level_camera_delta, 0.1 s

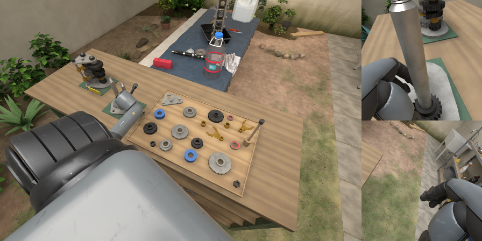R 576 389 -14, 0 100 0, 68 0 73, 96, tips 17 -13 122, 29 106 123, 6 107 125, -18 107 121. L -299 676 604, 20 89 40, 94 -6 -33, 23, tips 15 -18 123, 26 -69 125, 6 -45 64, -13 -42 57. Base. Head 43 54. Camera 721, 0 81 59, 100 0 0

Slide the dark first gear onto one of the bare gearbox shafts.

R500500500t500500500 L499506501500500500484t508472493i498524492m500500499r500500500 B500500500
